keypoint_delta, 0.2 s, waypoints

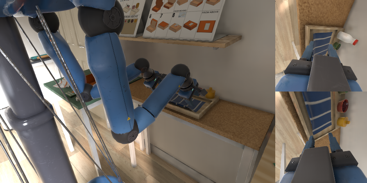R 247 429 747, 41 81 42, 57 -59 58, 50. L 92 431 898, 41 81 42, 57 -59 58, 50. Base. Camera 526, -4 44 90, 100 8 0

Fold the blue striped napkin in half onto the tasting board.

R506458505484511485501504502 L505458505502502503485510485 B500500500
